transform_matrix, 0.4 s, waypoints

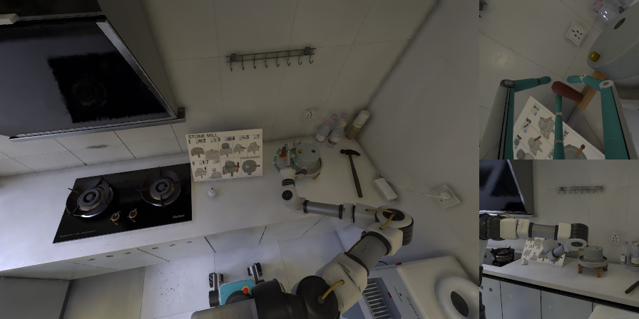R 669 -368 225, 97 -25 -6, -6 -1 -100, 41, tips 0 -27 199, 23 13 199, -24 13 199. Base. Camera 104 -22 1026, 56 -10 -82, -18 -98 0
matrix: -0.251 -0.061 0.966 0.669 -0.968 -0.008 -0.252 -0.368 0.023 -0.998 -0.057 0.225; gripper: 0.041; thumb: 0.000 -0.027 0.199; index: 0.023 0.013 0.199; middle: -0.024 0.013 0.199
base: 0.000 0.000 0.000

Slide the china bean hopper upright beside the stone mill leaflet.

matrix: -0.250 -0.061 0.966 0.664 -0.968 -0.008 -0.251 -0.366 0.023 -0.998 -0.057 0.234; gripper: 0.043; thumb: 0.000 -0.028 0.199; index: 0.024 0.013 0.199; middle: -0.025 0.013 0.199
